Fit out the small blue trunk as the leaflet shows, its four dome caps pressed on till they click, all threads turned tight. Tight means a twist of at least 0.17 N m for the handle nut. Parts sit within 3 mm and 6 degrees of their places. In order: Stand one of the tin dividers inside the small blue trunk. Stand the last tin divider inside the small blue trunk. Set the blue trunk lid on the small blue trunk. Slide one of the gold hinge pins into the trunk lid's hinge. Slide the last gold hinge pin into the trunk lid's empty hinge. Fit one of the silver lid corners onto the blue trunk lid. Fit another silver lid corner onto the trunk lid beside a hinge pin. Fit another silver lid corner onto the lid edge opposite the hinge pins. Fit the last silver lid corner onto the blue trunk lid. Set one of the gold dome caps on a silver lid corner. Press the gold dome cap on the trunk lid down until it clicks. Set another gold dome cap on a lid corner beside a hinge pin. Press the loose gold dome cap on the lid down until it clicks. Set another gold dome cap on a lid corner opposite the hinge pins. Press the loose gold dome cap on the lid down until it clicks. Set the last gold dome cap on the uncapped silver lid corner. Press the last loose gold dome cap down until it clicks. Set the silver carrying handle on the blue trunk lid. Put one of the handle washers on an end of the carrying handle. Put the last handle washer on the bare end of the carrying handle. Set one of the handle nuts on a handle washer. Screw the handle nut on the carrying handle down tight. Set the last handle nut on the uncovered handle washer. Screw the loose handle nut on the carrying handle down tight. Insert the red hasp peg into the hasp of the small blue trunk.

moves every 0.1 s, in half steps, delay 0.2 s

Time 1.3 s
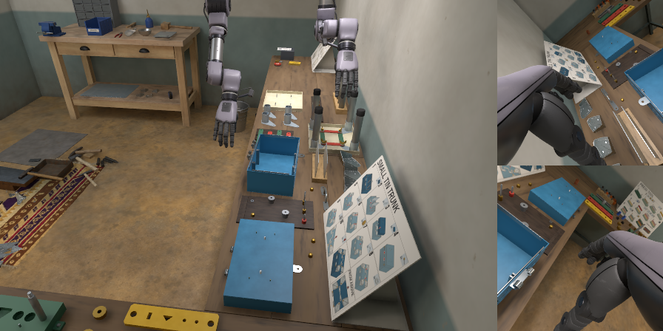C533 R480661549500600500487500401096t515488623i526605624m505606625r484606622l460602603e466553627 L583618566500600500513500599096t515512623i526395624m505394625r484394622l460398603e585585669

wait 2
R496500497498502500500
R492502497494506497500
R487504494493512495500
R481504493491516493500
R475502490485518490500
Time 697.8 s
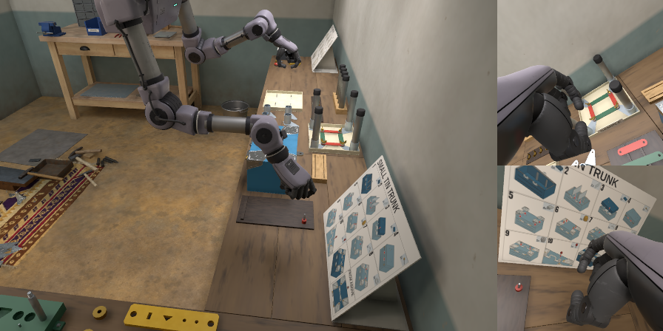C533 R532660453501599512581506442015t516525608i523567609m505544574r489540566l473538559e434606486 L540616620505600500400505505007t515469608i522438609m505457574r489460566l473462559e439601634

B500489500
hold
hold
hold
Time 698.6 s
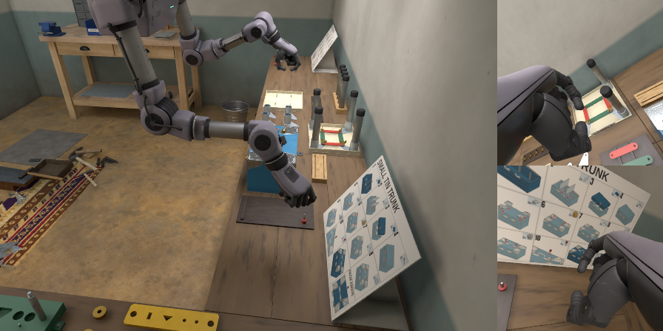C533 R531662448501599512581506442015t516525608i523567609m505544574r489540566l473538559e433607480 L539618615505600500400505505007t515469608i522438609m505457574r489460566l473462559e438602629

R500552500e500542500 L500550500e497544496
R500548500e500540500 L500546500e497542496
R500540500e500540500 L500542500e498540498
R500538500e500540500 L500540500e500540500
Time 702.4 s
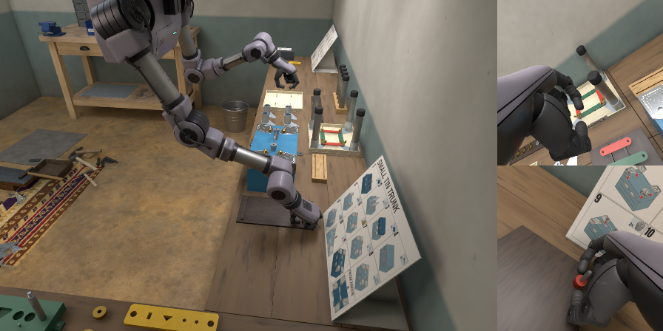C533 R546705474497599517600504497015t516525608i523567609m505544574r489540566l473538559e455618484 L539636615505600500400505505007t515469608i522438609m505457574r489460566l473462559e438621629

hold
Ri500495500
Ri500495500
Rt500502500i500495500
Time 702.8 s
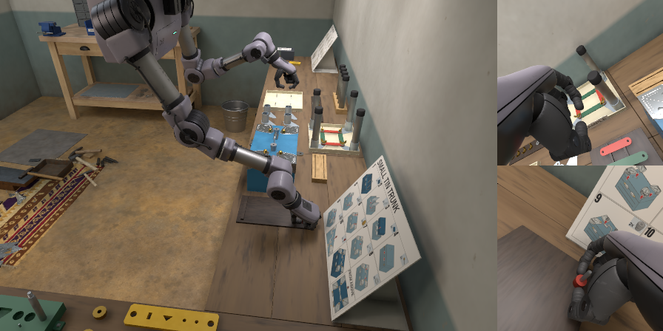C533 R545705474497599517600504497008t516530608i522562609m505544574r489540566l473538559e455618484 L539636615505600500400505505007t515469608i522438609m505457574r489460566l473462559e438621629

Rt500503500i500495500
Rt500500499i500499500
Rt500502498i500498498m500500498r500500499l500500499
Rt501503498i500497497m500500497r500500497l500500497
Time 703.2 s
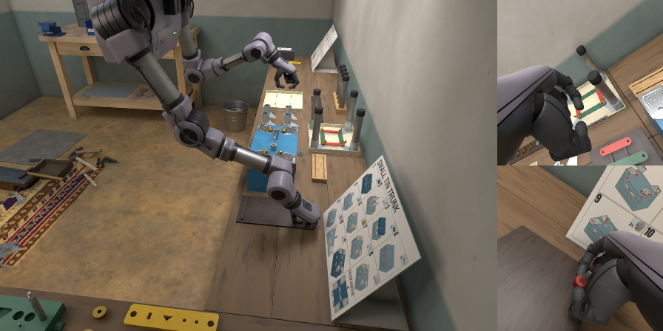C533 R546705474497599517600504497005t516531609i522558610m505544574r489540566l473538559e455618484 L539636615505600500400505505007t515469608i522438609m505457574r489460566l473462559e438621629

Rt501505499i500495498m500500497
Rm500500497r500500497l500500498
Rm500500497r500500497l500500498
Rm500500497l500500498
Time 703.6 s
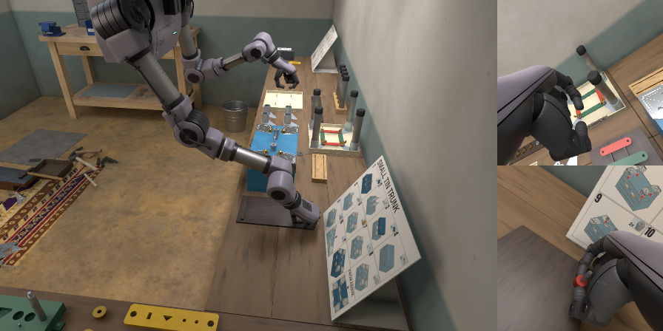C533 R545706474497599517600504497004t516531608i522557609m505544571r489540563l473538556e455618484 L539636615505600500400505505007t515469608i522438609m505457574r489460566l473462559e438621629

Rm500500497r500500497l500500498
Lt500501501i500499502
Rm500500497r500501498l500501498 Lt500506508i501490511
Lt500519515i502475516
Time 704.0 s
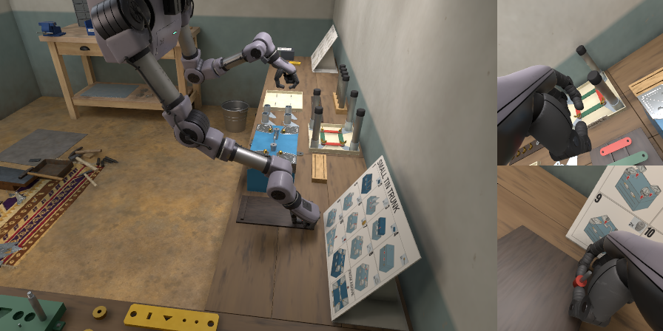C533 R545705474497599517600504497004t516531608i522557610m505544567r489540559l473538554e455618484 L539636615505600500400505505007t515470608i522437610m505457574r489460566l473462559e438621629

Lt500536514i503465512
Rr500501499l500501499 Lt500534507i502471504
Lt500523499i501486499
Li500495499
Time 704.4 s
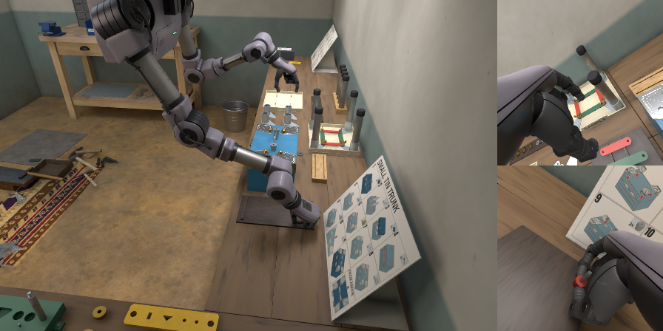C533 R545705474497599517600504497004t516531608i522557610m505544565r488541558l473539552e455618484 L539636615505600500400505505059t515503625i525401626m505457574r489460566l473462559e438621629

Li500497499
hold
hold
hold
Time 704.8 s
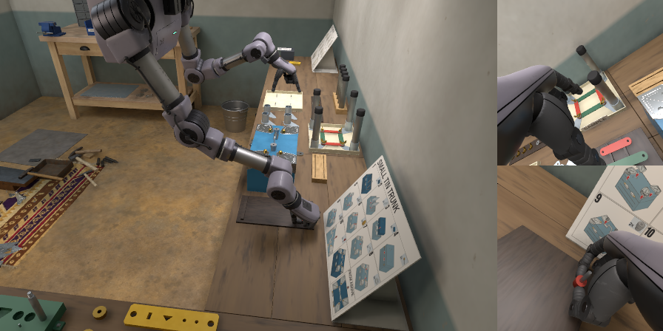C533 R545705474497599517600504497004t516531608i522557610m505544565r488542557l472540552e455618484 L539636615505600500400505505070t515512623i526397625m505457574r489460566l473462559e438621629

hold
R500496500 L499498496500502498500t500498501i500501500
R500476500 L499492482495508493500t500491502i499504501
R500452500502498502500 L497486462488516488500t500488501i499507500
R499428504506500503500 L494480442481524480500t500487501i499507500
R499408510515500504500 L496474426474530473500t500489500i499507499
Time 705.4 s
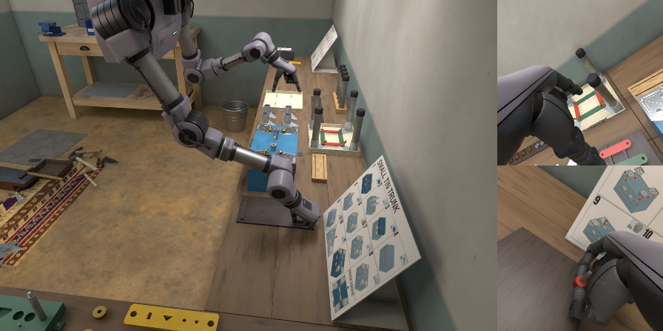C533 R545702474496599517600504497004t516531608i522557610m505544565r488542557l472540552e452620485 L539635612509600497401509510062t515507624i525402627m505457574r489460566l473462559e436621629

R497406525530500510500 L495472420472532470500t500490500i499507499
R497412535544500514500 L497472420472534470500t500490500i499508500
R497416539551500515500 L497472420473534469500t500489500i499509500
R498414543555498517500 L497472418472534470500t500490500i499510500
